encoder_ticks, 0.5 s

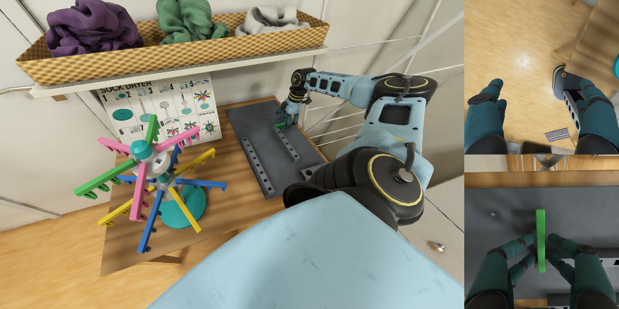R joints 102 86 -121 73 -79 72 5, 397 -590 53, 2 7 -100, -94 35 0, 19, tips 18 -18 131, 19 17 131, -19 18 131, -19 -18 131. L joints 23 102 -11 123 -74 94 -60, 354 377 237, 0 0 -100, 0 -100 0, 112, tips 19 66 131, 19 -66 131, -19 -66 131, -19 66 131. Torso joints 631. Base. Head -38 54. Camera 110 -46 572, 46 -36 -81, -62 -79 0
3212,3024,666,2881,1146,2864,2108,19,18,-18,131,19,17,131,-19,18,131,-19,-18,131,2307,3205,1925,3444,1205,3121,1365,112,19,66,131,19,-66,131,-19,-66,131,-19,66,131,631,0,0,2048,1616,2663

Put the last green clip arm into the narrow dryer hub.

3210,3025,669,2883,1145,2864,2109,6,18,-13,131,19,11,131,-19,11,131,-19,-11,131,2307,3206,1925,3445,1205,3121,1365,112,19,66,131,19,-66,131,-19,-66,131,-19,66,131,631,0,0,2048,1617,2663
